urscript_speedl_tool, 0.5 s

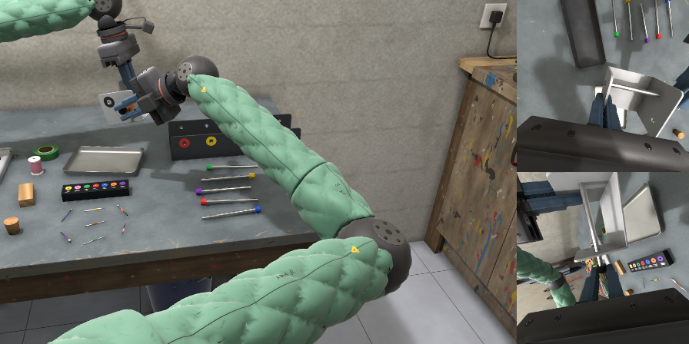R -284 449 985, -83 50 25, 49 87 -9, 15. L -293 448 1119, 25 97 -5, -20 0 -98, 3. Camera 1402, 2 52 86, 100 -3 0

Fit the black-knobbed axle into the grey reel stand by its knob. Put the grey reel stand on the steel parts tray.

speedl(in_tool([0.041, 0.000, 0.004, 0.00, 0.00, 0.00]), a=5) # right
rq_move(255) # right
speedl(in_tool([0.000, 0.000, 0.000, 0.00, 0.00, 0.00]), a=5) # left
rq_move(254) # left
